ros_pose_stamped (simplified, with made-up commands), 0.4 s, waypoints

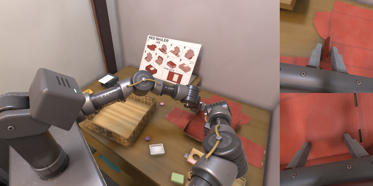R 724 -61 18, 27 8 -96, 28 -96 0, 80. L 805 113 78, 70 19 -69, 27 -96 0, 23. Base. Camera 132 -267 751, 42 66 -62, 82 -57 -5
right_pose: {position: {x: 0.7242, y: -0.0607, z: 0.0180}, orientation: {x: -0.980, y: -0.141, z: -0.139, w: 0.019}}
right_gripper: {position: 0.0797}
left_pose: {position: {x: 0.8049, y: 0.1126, z: 0.0782}, orientation: {x: -0.911, y: -0.124, z: -0.389, w: 0.052}}
left_gripper: {position: 0.0230}
base: {forward: 0.0000, left: 0.0000, turn_left: 0.000}

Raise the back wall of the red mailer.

right_pose: {position: {x: 0.7215, y: -0.0606, z: 0.0235}, orientation: {x: -0.965, y: -0.135, z: -0.224, w: 0.031}}
left_pose: {position: {x: 0.8296, y: 0.1181, z: 0.0598}, orientation: {x: -0.899, y: -0.119, z: -0.415, w: 0.074}}
